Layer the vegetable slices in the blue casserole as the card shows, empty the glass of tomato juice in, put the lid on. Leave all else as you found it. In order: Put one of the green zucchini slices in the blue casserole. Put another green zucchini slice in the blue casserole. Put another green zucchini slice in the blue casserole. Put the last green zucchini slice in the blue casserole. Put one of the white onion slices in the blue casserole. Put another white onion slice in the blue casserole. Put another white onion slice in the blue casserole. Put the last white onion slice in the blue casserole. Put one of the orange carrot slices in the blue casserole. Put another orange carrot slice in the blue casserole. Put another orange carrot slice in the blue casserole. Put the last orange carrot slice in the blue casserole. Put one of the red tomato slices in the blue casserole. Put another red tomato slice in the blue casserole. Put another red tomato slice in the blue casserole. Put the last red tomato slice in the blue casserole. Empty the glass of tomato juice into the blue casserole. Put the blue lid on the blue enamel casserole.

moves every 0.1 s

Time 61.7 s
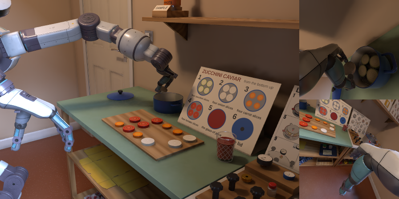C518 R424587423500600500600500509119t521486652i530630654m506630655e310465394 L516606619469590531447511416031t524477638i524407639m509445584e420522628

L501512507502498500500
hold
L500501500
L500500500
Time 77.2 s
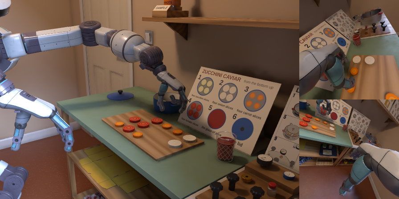C518 R424587423500600500600500509119t521486652i530630654m506630655e310465394 L523603529496599487407501536042t521485648i521399648m508446593e421528627

L503504446507492498500e514486443
L503511448507492498500e513492441
L502521454507492498500
L502529462506493498500
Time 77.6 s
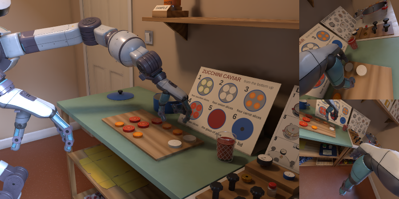C518 R424587422500600500600500509119t521486652i530630654m506630655e310465394 L524607508499600496403500525042t521485648i521399648m508446593e427525604

L501530477504495498500
L501524490
L501515499501499499500
L500506501
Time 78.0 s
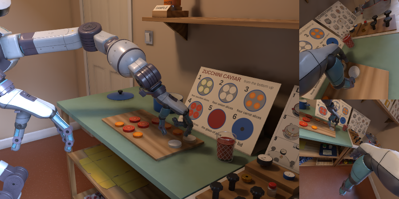C518 R425587423500600500600500509119t521486652i530630654m506630655e310465394 L525617502500600500402500520042t521485648i521399648m508446593e428531595

hold
hold
hold
hold
